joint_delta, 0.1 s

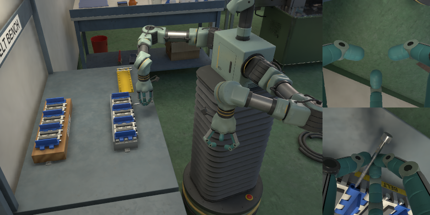R joints 92 32 -99 102 -120 98 140, 492 -136 65, 0 0 -100, 17 98 0, 3, tips 0 -17 146, 6 1 147, -6 2 148. L joints 122 79 -108 119 -121 123 -128, 361 420 192, 0 0 -100, -58 -81 -1, 36, tips 0 26 132, 23 -13 132, -22 -13 132. Torso joints 372. Base. Camera 847 1095 942, -28 -77 -58, -94 35 -1

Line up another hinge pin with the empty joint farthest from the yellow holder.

R494497496497498489506497t500503499i492498496m509496496 L503499501499500505497499t500501500i500500500m500500500 T497 B500500500
